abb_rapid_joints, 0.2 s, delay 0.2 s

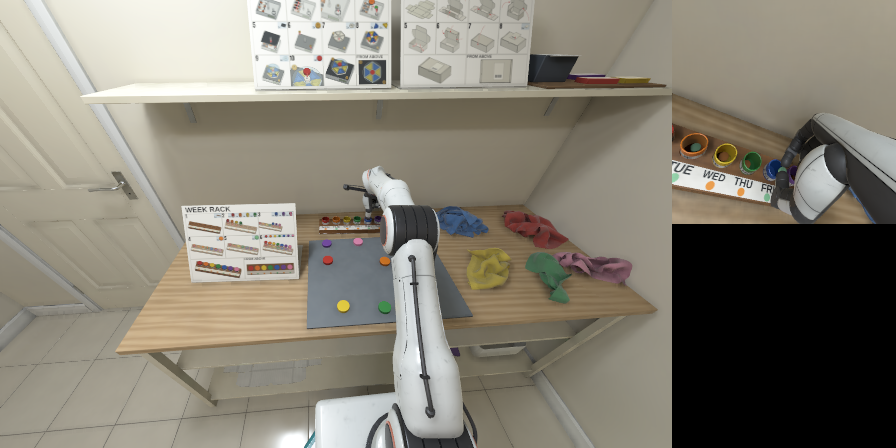R joints 5 50 59 -25 42 12, 885 -86 85, -1 0 -100, 94 -33 -1, 1, tips 24 49 155, 26 80 157, 9 63 92, -14 59 82, -31 58 74. Torso joints 458. Base. Camera 29 148 736, 77 -7 -63, -9 -100 0
MoveAbsJ [5.1,49.9,59.3,-25.4,41.9,12.3], vmax, fine, tool0;
g_MoveTo 0.7;
Set_thumb [24.2,49.2,155.3];
Set_index [26.0,79.5,157.1];
Set_middle [9.2,62.9,92.2];
Set_ring [-13.9,59.4,82.1];
Set_little [-30.7,58.3,74.3];
Set_torso [458.4];
Set_base [0.0,0.0,0.0];

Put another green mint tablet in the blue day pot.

MoveAbsJ [5.3,54.7,54.9,-25.3,40.6,12.9], vmax, fine, tool0;
g_MoveTo 0.0;
Set_thumb [25.2,53.6,153.6];
Set_index [26.7,75.4,155.1];
Set_middle [9.2,62.6,92.7];
Set_ring [-14.1,59.7,82.1];
Set_little [-29.6,57.6,74.9];
